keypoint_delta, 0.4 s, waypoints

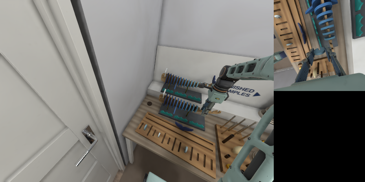R 448 507 400, 0 100 -1, 47 1 88, 42. Base. Camera 699, 0 64 77, 100 0 0

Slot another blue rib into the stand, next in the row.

R520492551504500510495499495 B500500500
